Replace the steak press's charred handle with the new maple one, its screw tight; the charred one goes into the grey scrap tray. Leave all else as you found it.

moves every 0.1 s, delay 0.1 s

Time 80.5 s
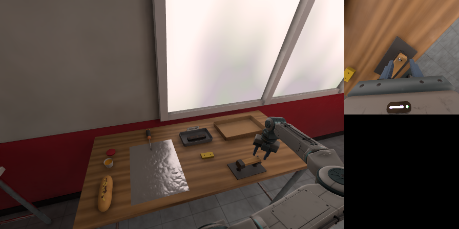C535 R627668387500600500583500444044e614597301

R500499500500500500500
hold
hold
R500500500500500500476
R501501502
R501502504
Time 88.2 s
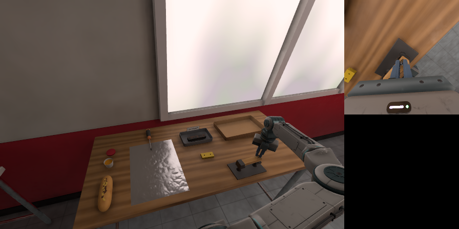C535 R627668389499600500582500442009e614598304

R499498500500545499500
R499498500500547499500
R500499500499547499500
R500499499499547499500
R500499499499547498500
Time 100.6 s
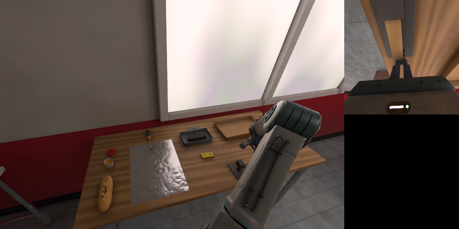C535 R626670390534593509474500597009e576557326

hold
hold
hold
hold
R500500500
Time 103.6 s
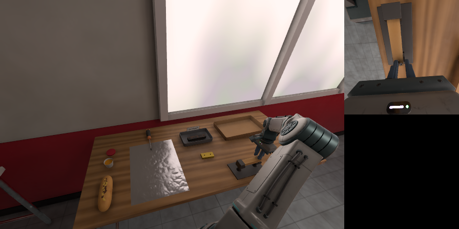C535 R626671390500600500475500597018e592570322

hold
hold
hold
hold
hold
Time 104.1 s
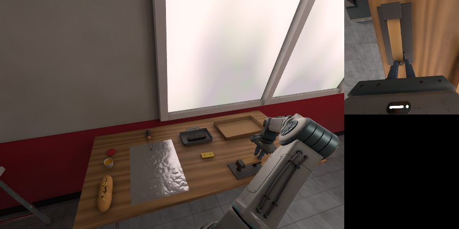C535 R626671390500600500475500597018e592570322

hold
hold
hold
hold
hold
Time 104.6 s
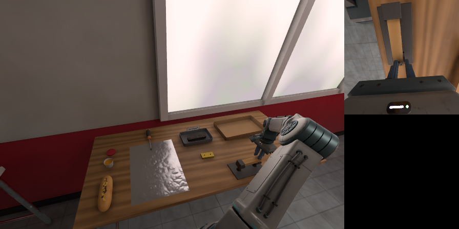C535 R626671390500600500475500597018e592570322

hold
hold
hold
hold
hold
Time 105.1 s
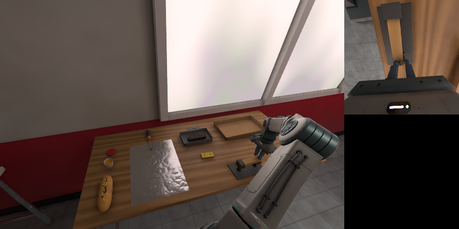C535 R626671390500600500475500597018e592570322

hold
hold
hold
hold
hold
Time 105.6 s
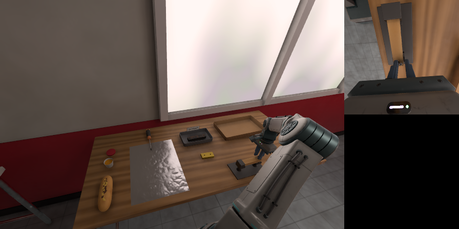C535 R626671390500600500475500597018e592570322

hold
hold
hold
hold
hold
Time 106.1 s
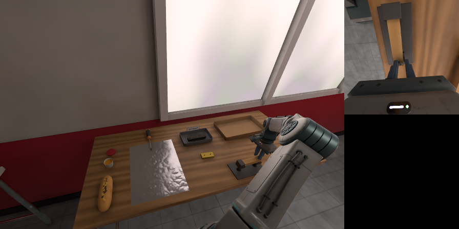C535 R626671390500600500475500597018e592570322

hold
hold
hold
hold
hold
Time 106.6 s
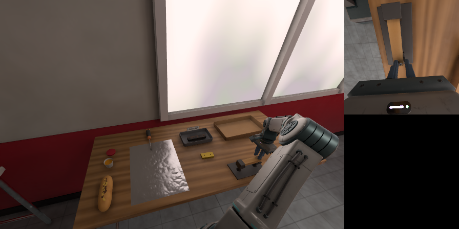C535 R626671390500600500475500597018e592570322

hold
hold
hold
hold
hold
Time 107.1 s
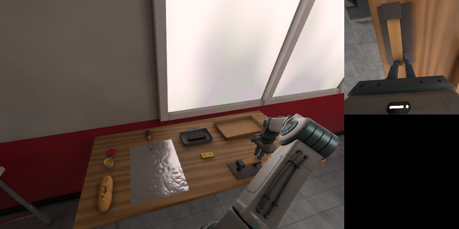C535 R626671390500600500475500597018e592570322

R501499499
hold
R501499499
hold
hold
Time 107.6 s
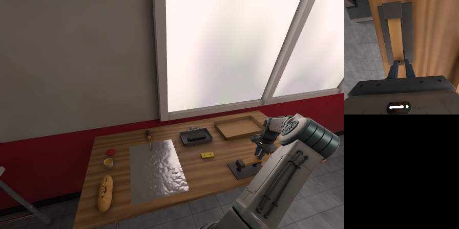C535 R627671390500600500475500597018e592570321

hold
hold
R500500500500500500482
hold
hold
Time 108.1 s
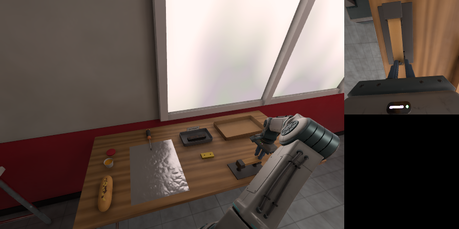C535 R627671390500600500475500597008e592570321

hold
hold
R499498500501500498500
R499495500501500496500
R499493499501500494500
R499494499501499494500
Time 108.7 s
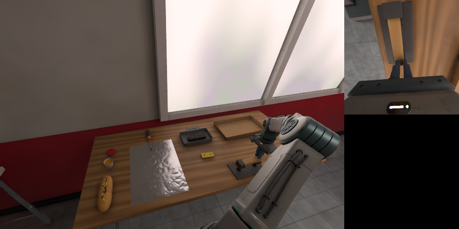C535 R627670390503600501476500597009e591568321

R499494500501499495500
R500495499501497497500
R500495500499479498500e504498493
R499496500496458499500e511503490
R499497500494447499500e513506490
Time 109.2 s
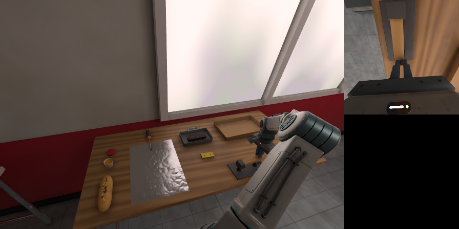C535 R626668389510599503463501593009e588564319

R499498500494445500500
R499498500494444500500
R499499500495449500500
R500499500499486500500
R499499500503529500500e495496503
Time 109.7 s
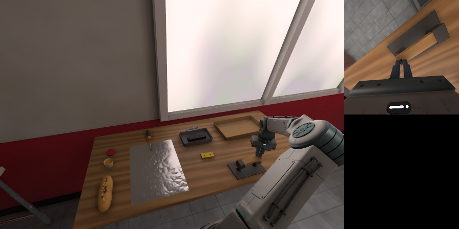C535 R626667390511599502402510520009e595568315

R500499500505551500500
R500500499506555500500
R500500499506556500500
R500499499506556500500e488494509
R500499500506555500500
